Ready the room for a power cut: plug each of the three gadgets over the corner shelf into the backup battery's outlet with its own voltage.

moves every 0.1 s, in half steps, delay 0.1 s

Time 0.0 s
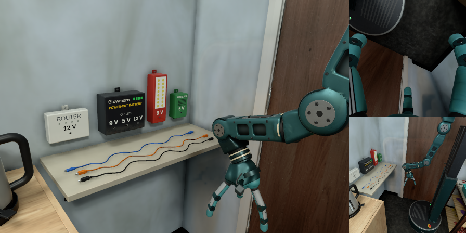C517 R552614403500600500435500576148t500416653i573542653m427542653e579529371

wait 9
R502500501500502500500
R503496510503508502500t500506500i495497500m505497500
R505490519506518505500t500512500i490494500m510494500
R509486527508526506500t500511500i490494500m510494500
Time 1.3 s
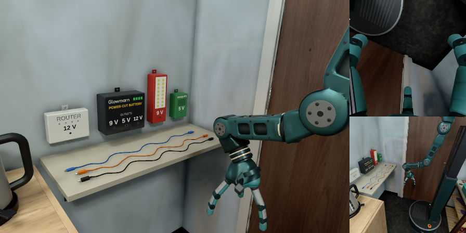C517 R552613404499600502438498579144t500419653i570540653m430540653e580529371

R512484534510532507500t500509500i491495500m509495500
R512484537511534509500t500506500i491495500m509495500
R512484537512534507500t500505500i491495500m509495500
R510484536512534507500t500505500i491495500m509495500
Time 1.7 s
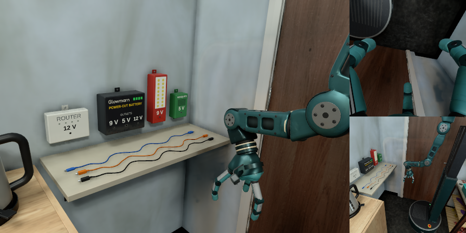C517 R554610412495599510459489591117t500432653i557533653m443533653e583529370

R510482536511536509500t500507500i491495500m509495500
R510482536511536509500t500508500i491495500m509495500
R512484537511534509500t500508500i490494500m510494500
R512484537512534507500t500508499i490494499m510494499
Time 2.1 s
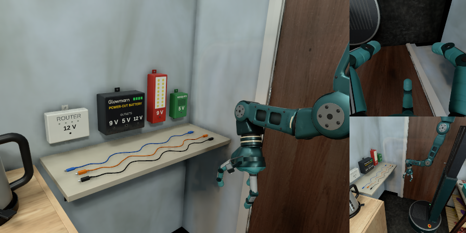C517 R557606420493598520486479597095t500440653i547527653m453527653e586530368

R510482536512534507500t500508500i490494495m510494495
R509482537511534509500t500508500i490494490m510494490
R509484537511534509500t500509500i489494485m511494485
R509484537511534509500t500512494i490494489m510494489
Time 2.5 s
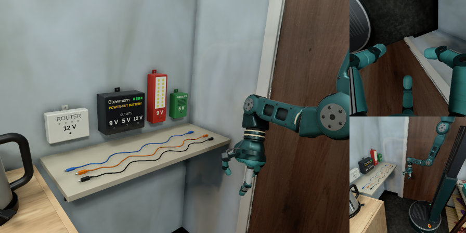C517 R559602427493596529509472596071t500449653i535520648m465520648e588530367

R510482536511534509500t500512489i491495493m509495493
R510482536512534507500t500511487i491495498m509495498
R510484536512534507500t500511489i495497499m505497499
R510484536511534509500t500509494i495497500m505497500
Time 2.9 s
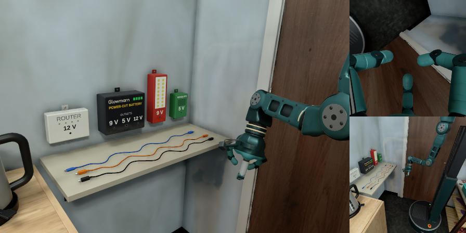C517 R561598437497592539538465586040t500465641i522513637m478513637e589530367

R509484537511534509500t500507497
R509482537511534509500t500505499
R509482537511536509500t500505500
R510484536512534507500t500505500
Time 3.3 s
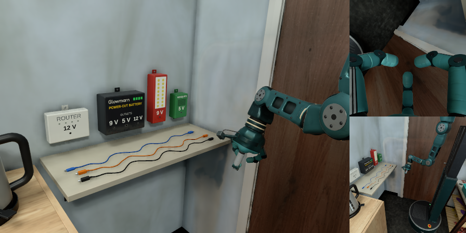C517 R564594445502589546561462570029t500474636i518511637m482511637e589530367

R509484535512532507500t500503500i498499499m502499499
R506486528510526507500t500504498i493496496m507496496
R506490522508520506500t500501500i499499499m501499499
R503496512i502501501m498501501
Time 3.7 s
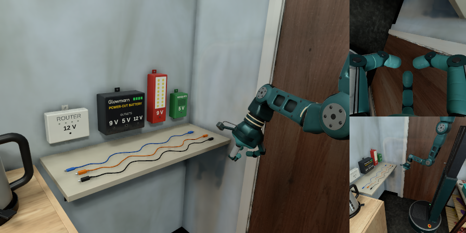C517 R566591452509585552576461552020t500479635i515509635m485509635e589530367

R500498503502504501500
hold
hold
hold
B506500500
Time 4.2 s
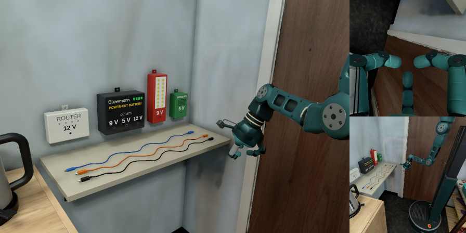C517 R566591453510584553578461548025t500479636i518510636m482510636e589530367

B516500499
B527500498
B537500497
B546500496
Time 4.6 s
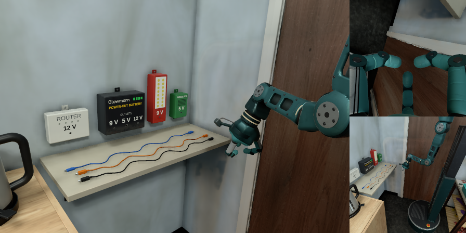C517 R563590457509584553579461548025t500479636i518510636m482510636e586530372

B554500495
B560500495
B564500495
B567500495
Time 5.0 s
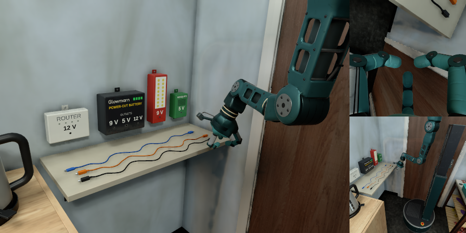C517 R551591473510584553579461547025t500479636i518510636m482510636e571530389

B567499494
B566499494
B561500496
B556500498
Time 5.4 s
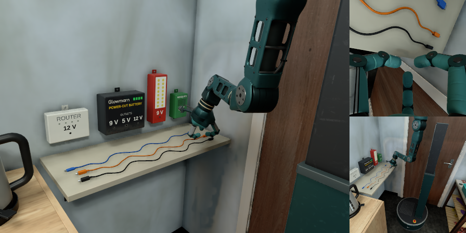C517 R532591499511585552580461546025t500479636i518510636m482510636e553530412

B549500497
B541500497
B531500497
B520500498
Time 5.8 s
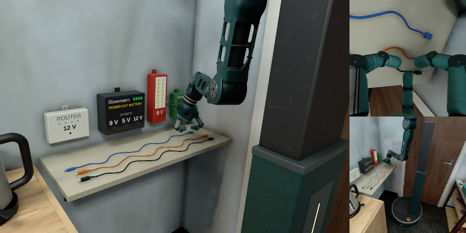C517 R520591516512585552580461545025t500479636i518510636m482510636e540530429

B509500499
hold
hold
hold
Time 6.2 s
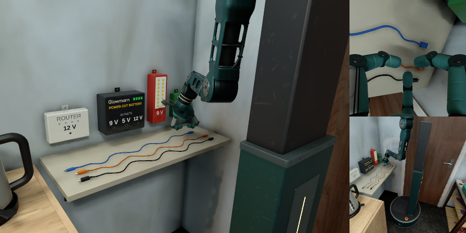C517 R517591521512585552580461545025t500479636i518510636m482510636e537530434

hold
hold
hold
hold
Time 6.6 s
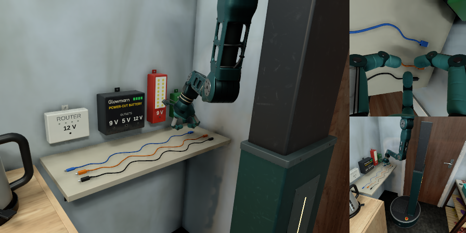C517 R517591520512585552580461545025t500479636i518510636m482510636e537530434

hold
R507500507500508503500
R513500519500518507500
R518500530500526510500
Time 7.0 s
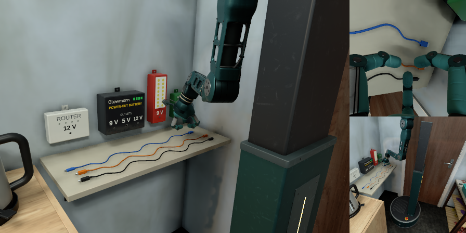C517 R518591521512585552582461543025t500479636i518510636m482510636e537530434

R522500535502530511500
R525502534502532511500
R526502536501534513500
R524510536501532513500
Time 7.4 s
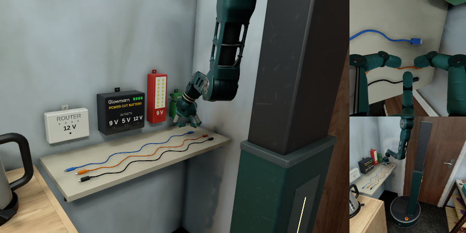C517 R522591528517585549592468524025t500479636i518510636m482510636e537529438

R516520536500528510500
R506534526501518506500
R497542515
R497528505
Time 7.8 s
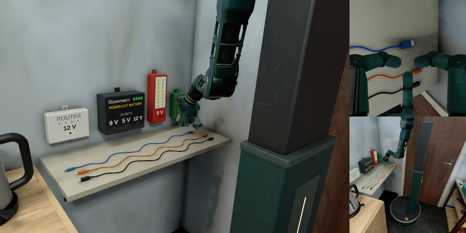C517 R526595535520587546597475505025t500479636i518510636m482510636e537528445

R497508500
hold
hold
R496510509
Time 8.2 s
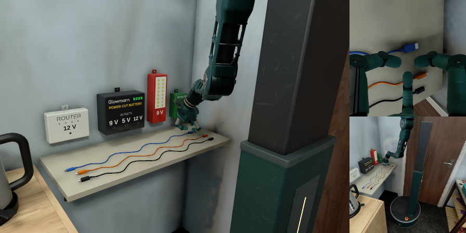C517 R525599536520587546597475505025t500479636i518510636m482510636e537527446

R491522520
R490530525
R493532524
R497528518
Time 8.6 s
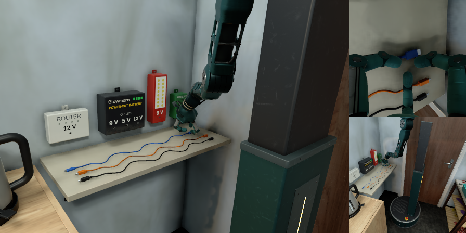C517 R524603539520587546597475505025t500479636i518510636m482510636e536525452

R502518511
R502508504
R502508501
R502508501t500500501
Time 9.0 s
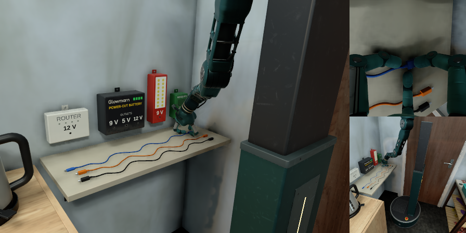C517 R523607542520586546597475505024t500479636i518510636m483510636e535523458

hold
Rt500502501i498499500m501499501
Rt500505501i496498500m503498501
R503510500
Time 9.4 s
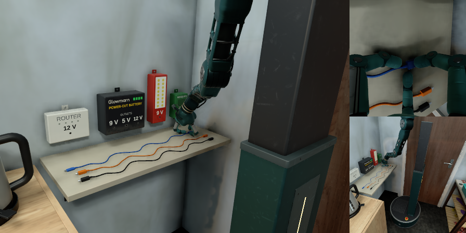C517 R523607542520587546597475505024t500480636i518510636m482510636e535523458

R502510501500500500500t500504500i496497500m504498501
Rt500504500i496497500m504498501
hold
R500510500t500502498i496498497m503498498
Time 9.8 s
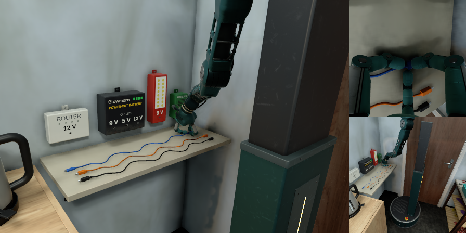C517 R524607542520587545597475505014t500486637i513508637m486508636e535523458

Rt500509493i488493490m512493491
Rt500514489i482489483m519489484
Rt500511493i486492489m515492489
Rt500507496i492495495m510494493
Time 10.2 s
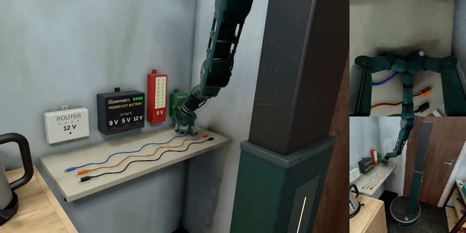C517 R524607542520587545597475505002t500490633i506503631m491505633e535523458

Ri492496495
R500504500t500513491i486492488m517490485
R500500500t500515489i483490485m519489482
R499492502i483490484m520489481
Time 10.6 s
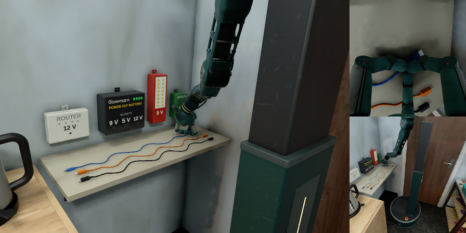C517 R524607542520587545597475505001t500490634i506503632m491505634e535523458

R500480500t500516488i482490484m520488481
R500468500t500513490i485491487m517490484
R501466498t500512492i487493490m515491487
R501478498i487492489
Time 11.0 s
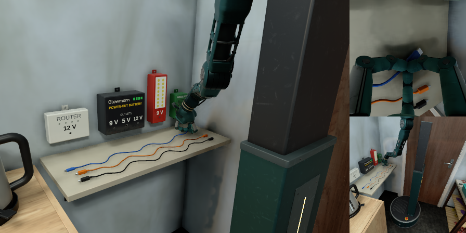C517 R524603542520587546597475505000t500491635i506503633m491505635e536524455

hold
Rm516491486
Rt500513491
R500496500i486492488
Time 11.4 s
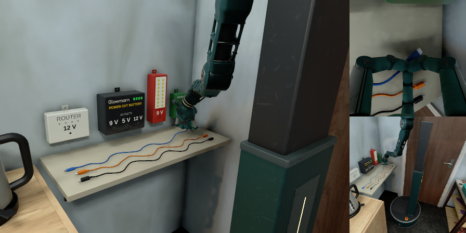C517 R524601542520587546597475505000t500491636i506503634m491505636e536525454

R503476492500498500500
R501456481500494500500
R487454459502484501500
R469462437503474502500t500515488i484491485m518489482
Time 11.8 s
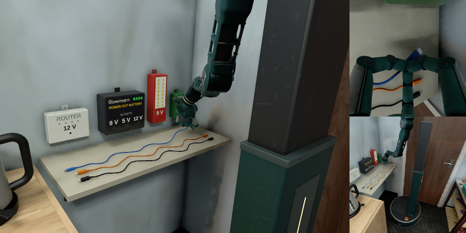C517 R524596540519587546597475507000t500491636i505503634m491505636e536526451

R456474427505468503500t500516487i482490483m520488480
R447482429505466503500t500518485i480489480m522487477
R439486430503464502500
R434486434503464502500
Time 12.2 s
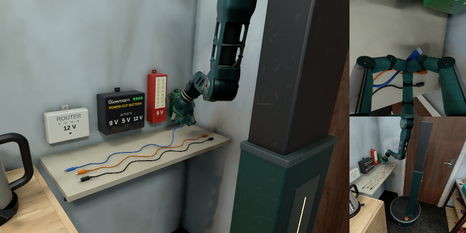C517 R515589526506585552593477527000t500491636i505503635m492505636e537530436

R432486437503466502500
R432486437503466502500
R433486436502464501500t500517486i481489482m521488479
R434486437502464501500i481489481m521488478
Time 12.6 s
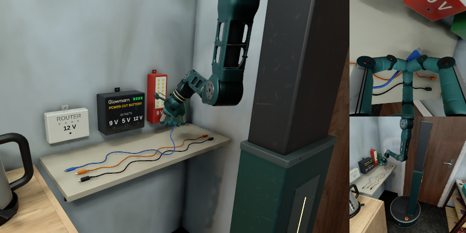C517 R500586512491584554583477550000t500491636i505503635m492505637e538531426

R434486437503466502500t500516488i483490484m520489481
R432486437503466502500m519489482
R432486437502466501500t500516487m520489481
R432486440503464502500t500515489i484491486m518490483
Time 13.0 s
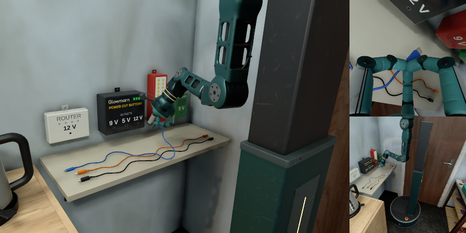C517 R485583497477583551568476569000t500491637i505503635m492505637e540531421

R433494443502464504500t500516487i482490483m520488480
R437504451500468503500m519489481
R452522471500480503500t500514489i485491486m517490484
R473534493500490500500
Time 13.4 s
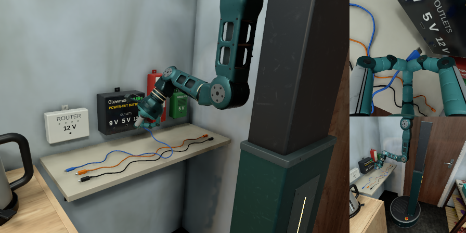C517 R470581485463581545548475584000t500491637i505503635m492505637e540531421

R490526500
hold
R500500500
hold
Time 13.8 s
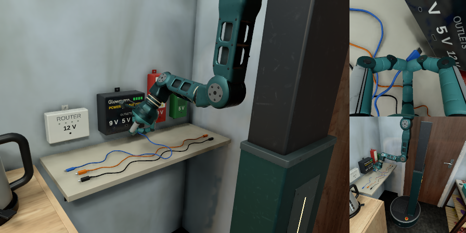C517 R466586484462581544544475586000t500491637i505503635m492505637e538531423

hold
hold
R493500510500502503500
R486498520501504506500
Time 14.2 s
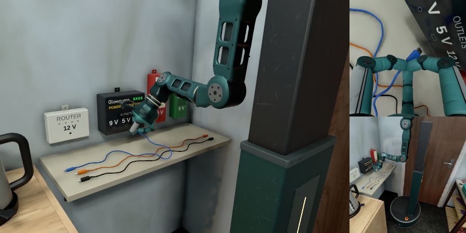C517 R466586484461581544544475586000t500491637i505503635m492505637e538531423

R480498525501502506500
R480498525502502504500
R482498522
R487498515
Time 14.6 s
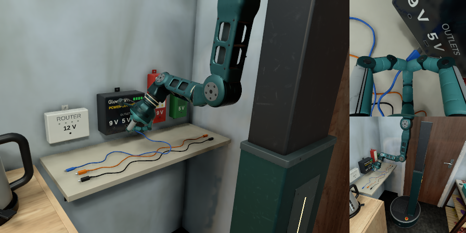C517 R462586489459579545547476585000t500491637i505503635m492505637e535531426

R490500510
R493500507
R495502504
R498502503
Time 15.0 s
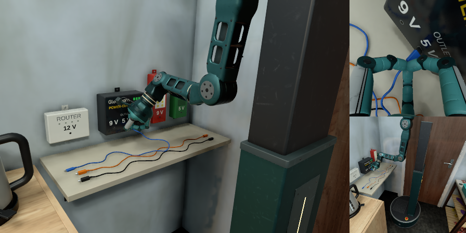C517 R460586491459579546547476585000t500491637i505503635m492505637e533530429

R499500504
R498500506
R497500505t500515488i484491485m518489482
R495500504t500517487i482490483m520488480
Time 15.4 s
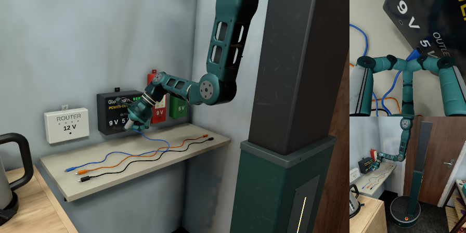C517 R460586492459579545547476585000t500491637i505503635m492505637e533530430

R495500504t500518485i480489480m522487477
Rt500519484i479488479m523487476
hold
hold
R491500509
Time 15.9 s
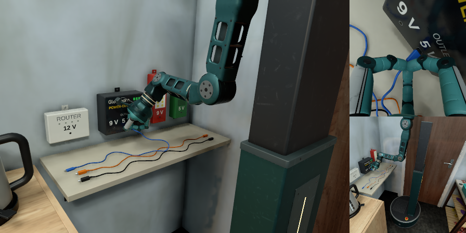C517 R460586492460579545547476585000t500491637i505503635m492505637e533530430

R488500514
R486498517
R483498520
R481500523
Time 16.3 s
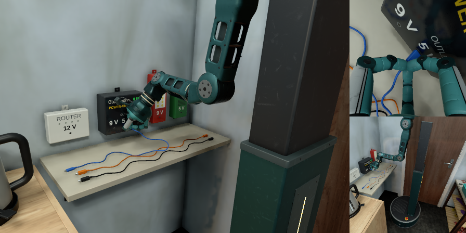C517 R459586493460580545547476585000t500491637i505503635m492505637e532530431

R481498523
R481498523
hold
R485498518
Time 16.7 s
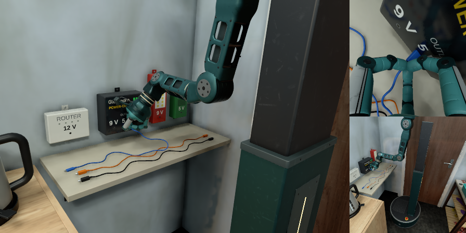C517 R458586493460580545547476585000t500491637i505503635m492505637e530530433

R488498514
R493498510
R495498507
R500498503
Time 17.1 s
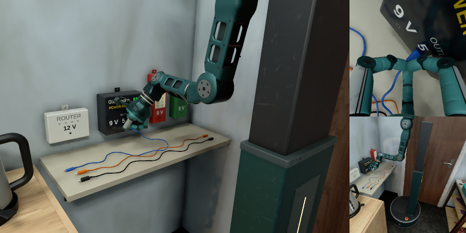C517 R458586493460580545547476585000t500491637i505503635m492505637e531530432

R503498500
R504500498
Ri479488478
Rt500516487i482490483m520489481
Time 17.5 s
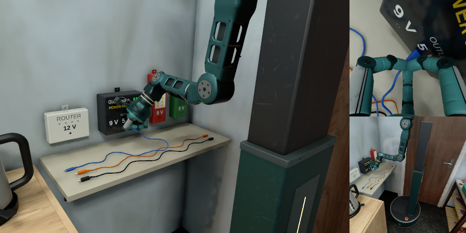C517 R459586493459579546547476585000t500491637i505503636m492505637e532530431

hold
Rt500517486i482490482m520488479
Rt500510490i488493488m514492485
Rt500498497i502501496m501499494
Rt500489499i512507501m491505499
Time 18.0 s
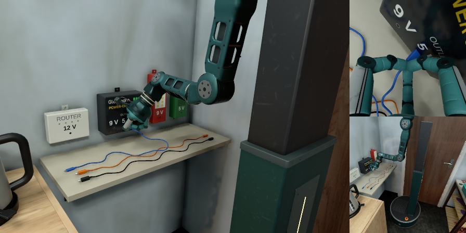C517 R459586493459579546547475585000t500491637i505503635m492505637e532530431

Rt500487501i513508502m490506500
Rt500489501m490506502
Rt500496500i505503501m495503501
Rm499501500
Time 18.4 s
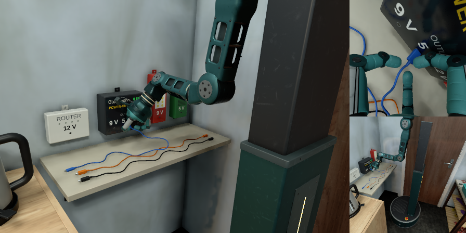C517 R459586493459579546547476585025t500478636i517510636m482510636e532530430

Rt500501500
hold
R501498498
R509488491
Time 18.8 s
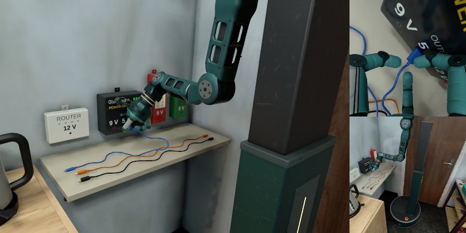C517 R459586493459579546547476585025t500479636i518510636m482511636e532530430

R519478487500504500500
R532474496498514499500
R544480511497524498500
R546492528495532497500
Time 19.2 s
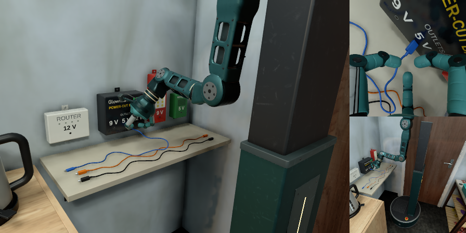C517 R464581492463580548553476581026t500479636i518510636m482511636e535531427

R542504537494534498500
R542508542496536499500
R545510541497536498500
R549510534497536498500
